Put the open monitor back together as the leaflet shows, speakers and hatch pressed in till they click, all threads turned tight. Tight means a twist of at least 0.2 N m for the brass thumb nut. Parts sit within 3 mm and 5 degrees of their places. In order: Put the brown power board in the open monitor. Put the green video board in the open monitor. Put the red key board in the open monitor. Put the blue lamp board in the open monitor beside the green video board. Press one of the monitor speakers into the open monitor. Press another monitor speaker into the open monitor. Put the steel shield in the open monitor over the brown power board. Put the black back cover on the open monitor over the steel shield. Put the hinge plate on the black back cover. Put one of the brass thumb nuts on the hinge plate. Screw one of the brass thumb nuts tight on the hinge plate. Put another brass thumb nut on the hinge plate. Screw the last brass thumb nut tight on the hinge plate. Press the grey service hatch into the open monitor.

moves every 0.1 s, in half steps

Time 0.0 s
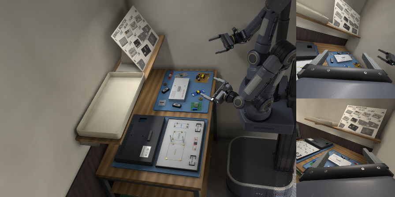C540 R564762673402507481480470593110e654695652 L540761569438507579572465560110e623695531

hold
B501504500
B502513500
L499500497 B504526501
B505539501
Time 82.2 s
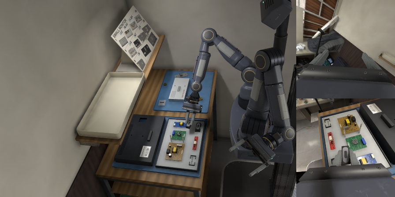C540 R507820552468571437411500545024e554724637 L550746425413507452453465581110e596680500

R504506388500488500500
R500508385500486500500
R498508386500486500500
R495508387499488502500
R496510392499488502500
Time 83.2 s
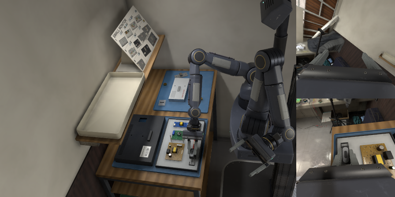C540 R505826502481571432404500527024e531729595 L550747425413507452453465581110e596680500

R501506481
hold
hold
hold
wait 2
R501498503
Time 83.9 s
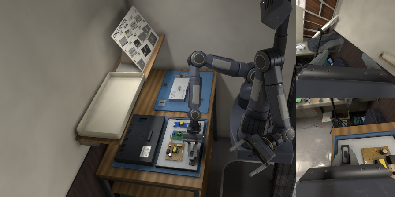C540 R505827499482571432403500526024e531730593 L550747425412507452453465581110e596680500

hold
hold
R504498501
hold
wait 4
R499500491
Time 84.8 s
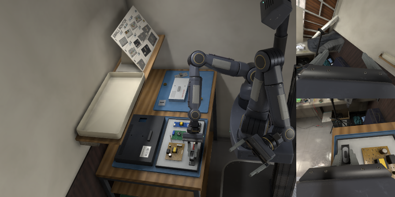C540 R505827500482571432403500526024e531730593 L550747425412507452453465581110e596680500

R498502482
R498506482
R500510489
R501510496
R503510499
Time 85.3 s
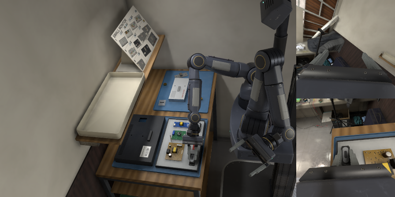C540 R505829496482571432403500526024e530732590 L550747425412507452453465581110e596680500

R502508501
R502510501
hold
hold
hold
R502508501
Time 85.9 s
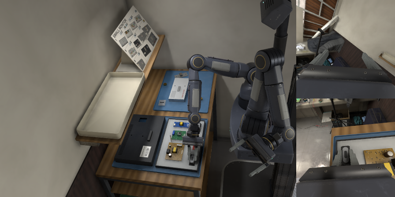C540 R505831496482571432403500526024e529734590 L550747425412507452453465581110e596679500

R502512501
R502518501500500500500
R501524503
R501528503
R501534503
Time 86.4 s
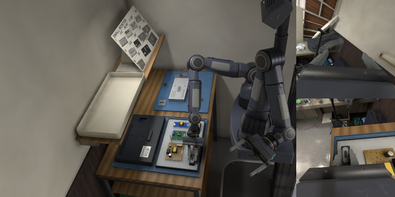C540 R505831496482570431403500526024e528736591 L550746425412507452453465581110e596679499

hold
hold
R502524501
R502516501
R502506501
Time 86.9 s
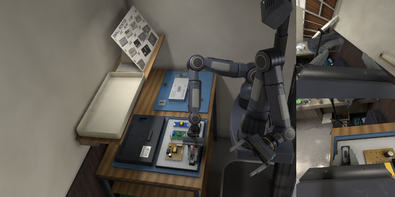C540 R505831496482569430403500526024e528736592 L550747425412507452453465581110e596680499

R502498501
hold
hold
hold
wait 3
R502500501503500499516
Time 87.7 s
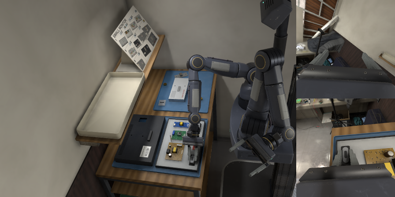C540 R505831496482570431403500526024e528735591 L550746425412507452453465581110e596680500

hold
hold
R501500503
R501500503
hold
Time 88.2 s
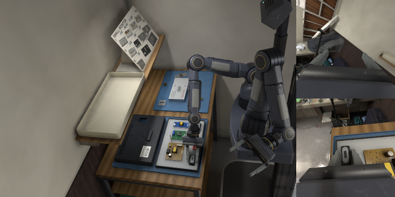C540 R505831496482571432403500526040e529735590 L550746425412507452453465581110e596680500

hold
R503482503500500500529
R505470510500502500500
R514472537499510502500
R523486569500520500500
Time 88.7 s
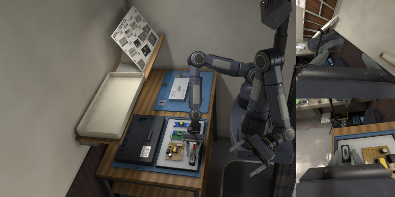C540 R506827501479571432405500530048e530730593 L550747425412507452453465581110e596680500

R529492594500526500500
R531492606500530500500
R531492612500532500500e531482582
R529492609500532500500
R529492611500532500500
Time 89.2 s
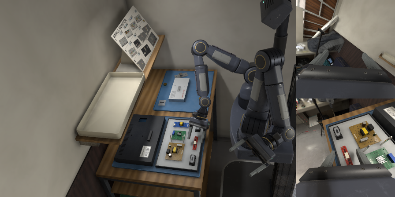C540 R513825528461570440416500555069e537725613 L550746425412507452453465581110e596679499

R526492612500532500500
R523492615500532500500
R521492615502532501500e560488574
R519492614502534501500e564484569
R515492614500534500500e573484568
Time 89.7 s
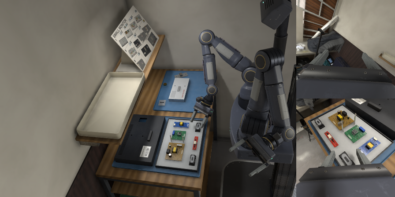C540 R518823555447571453434500575069e552723634 L550746425412507452453465581110e596680500

R510492615500532500500e579486564
R507492618500534500500e583482557
R503492617500534500500
R501492618500534500500
R494492618500534500500
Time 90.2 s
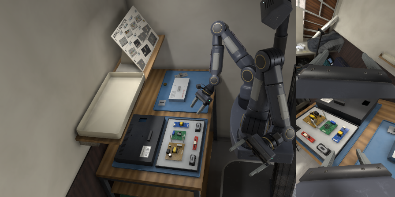C540 R519821588435570472461500592069e573719649 L550746425412507452453465581110e596680500

R491490621502534501500
R487490619502534501500
R485492614500534500500
R482492615500534500500
R481490614500534500500
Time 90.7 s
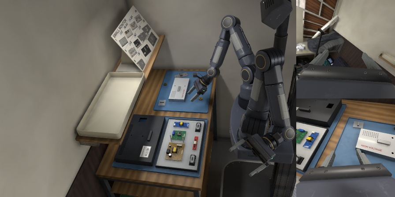C540 R515819619429571493491500600069e590714652 L550746426412507452453465581110e596680500

R477490613500534500500
R476492615500534500500e507486492
R477492607502532501500e497486490
R476490598502528501500
R481492580500524500500
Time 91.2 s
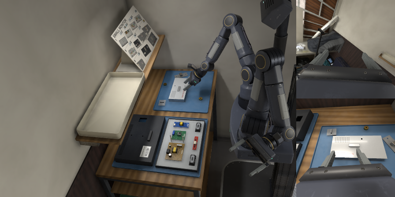C540 R509817647430570513518500598069e593712651 L550746426412507452453465581110e596679499

R486494561500518500500
R490496537502512501500
R496498522503508499500
R498498510
hold
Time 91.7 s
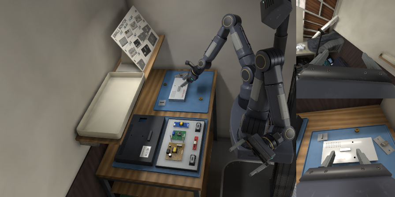C540 R507817655432571519527500596069e591711650 L550746426412507452453465581110e596679500

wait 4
R501498496
hold
hold
hold
R491510501
R482520504
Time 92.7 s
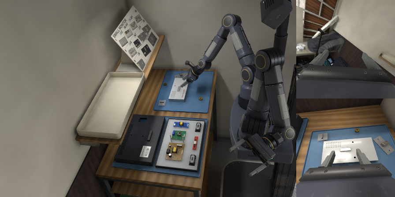C540 R506817655432571519526500596069e590711650 L550746426412507452453465581110e596679500

R470532506
R467536507
R470536506
R481532506
R489526502
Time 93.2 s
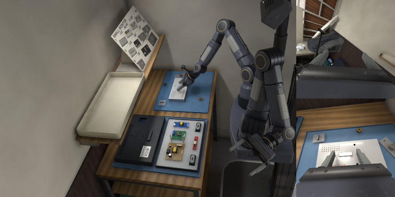C540 R499826656432571519526500596069e583720654 L550746426412507452453465581110e596679500

R494520500
R498510499
hold
hold
R501498498
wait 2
R501498498500500500460
R501498498500500500460
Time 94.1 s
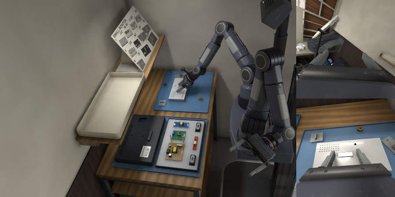C540 R498829657432571519526500596069e581723655 L550746426412507452453465581110e596679500

R501498498500500500460
hold
R503498499500500500460
R502498501500500500460
R502498501500500500490
R500498500500500500490
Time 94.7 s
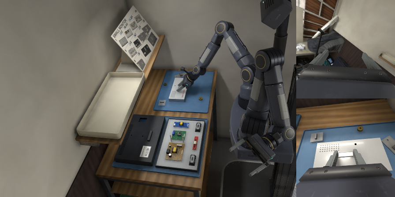C540 R498829657432571519526500596049e582723655 L550746426412507452453465581110e596679500

R501494498500500500490
R501488498
R501478498
R501468498
R501464498
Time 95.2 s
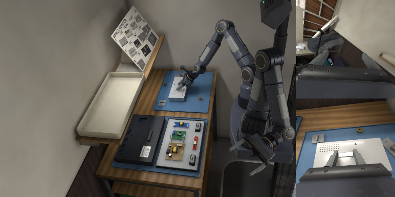C540 R498826657432571519526500596049e582720654 L550746426412507452453465581110e596680500

R503470499
R503480499
hold
hold
R501496498
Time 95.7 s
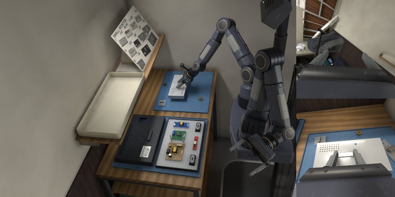C540 R498822657432571519526500596049e583717652 L550746426412507452453465581110e596680500

hold
R500494489
R500492472
R496488449
R493486429
